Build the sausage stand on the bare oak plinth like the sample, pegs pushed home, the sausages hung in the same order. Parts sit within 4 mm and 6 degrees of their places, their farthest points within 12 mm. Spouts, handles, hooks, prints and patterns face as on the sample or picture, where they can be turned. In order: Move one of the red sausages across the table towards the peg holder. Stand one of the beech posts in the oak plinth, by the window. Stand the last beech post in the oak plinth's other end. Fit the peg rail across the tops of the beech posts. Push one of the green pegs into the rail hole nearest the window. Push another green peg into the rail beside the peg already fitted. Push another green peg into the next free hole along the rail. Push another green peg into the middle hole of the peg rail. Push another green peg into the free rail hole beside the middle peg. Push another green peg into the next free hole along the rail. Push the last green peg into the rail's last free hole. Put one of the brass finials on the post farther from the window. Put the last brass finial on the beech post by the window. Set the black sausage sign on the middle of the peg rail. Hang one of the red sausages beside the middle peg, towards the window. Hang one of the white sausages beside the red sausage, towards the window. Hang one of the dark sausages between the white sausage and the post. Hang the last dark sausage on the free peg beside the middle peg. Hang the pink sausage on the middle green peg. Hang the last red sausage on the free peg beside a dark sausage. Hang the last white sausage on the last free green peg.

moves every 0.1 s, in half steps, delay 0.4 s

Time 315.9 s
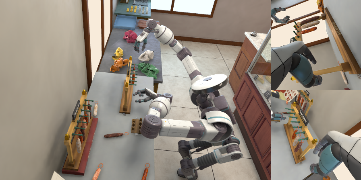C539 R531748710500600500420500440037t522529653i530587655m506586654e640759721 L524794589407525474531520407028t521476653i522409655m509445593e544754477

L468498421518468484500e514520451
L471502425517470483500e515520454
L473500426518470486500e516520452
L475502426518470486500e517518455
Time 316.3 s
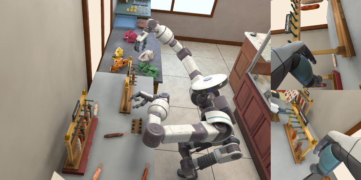C539 R531748710500600500420500440037t522529653i530587655m506586654e640759721 L516793570418540459554526420028t521476653i522409655m509445593e546757463

L477504427518470486500e517520459
L479504431519468487500e515520463
L483506432519468487500e515522463
L485508433519470487500e518522462
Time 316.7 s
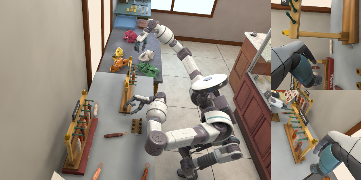C539 R531748710500600500420500440037t522529653i530587655m506586654e640759721 L511794553434555449573528437028t521476653i522409655m509445593e550762452

L488510435518470489500e519512465
L489510438518470489500e521490464
L493512439518468489500e524466467
L496512443520468490500e528456464
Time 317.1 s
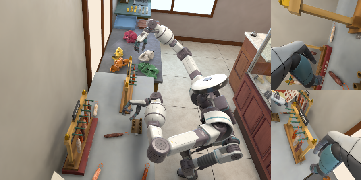C539 R531748710500600500420500440037t522529653i530587655m506586654e640759721 L508796538453569445587528459028t521476653i522409655m509445593e553766443

L498512444519468491500e529452467
L499518446519470491500e530458468
L499514451519470491500e529454476
L501518454519468491500e525462479
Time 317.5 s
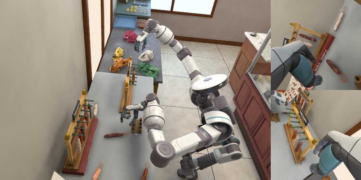C539 R531748710500600500420500440037t522529653i530587655m506586654e640759721 L507799527469579447595524481028t521476653i522409655m509445593e558765436

L501516461519466493500e518476486
L500514467518466495500e515478487
L501518470515466496500e512474493
L501514474514466498500e509474500
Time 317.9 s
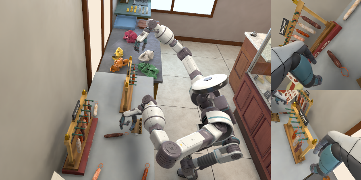C539 R531748710500600500420500440037t522529653i530587655m506586654e640759721 L507803514487588455598519509028t521476653i522409655m509445593e564755429

L497512479513466500500e504486502
L495512482513466500500e501490503
L494512484513466500500e501482507
L493508488511466501500e496490509
